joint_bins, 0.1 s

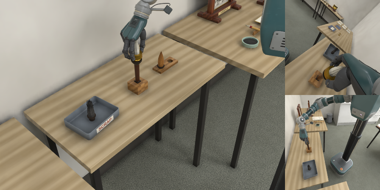R joints 49 56 -69 81 -75 52 116, 528 -228 176, -1 0 -100, 32 95 0, 44, tips 16 18 124, 24 76 126, 5 77 125, -10 43 56, -22 42 51. Torso joints 841. Base. Camera 129 788 892, 27 -71 -65, -94 -33 -3

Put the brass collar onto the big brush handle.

131 122 128 117 132 144 106 147 128 123 128 128 132 128 128 131 128 128 127 131 128 128 129 128 128 128 128
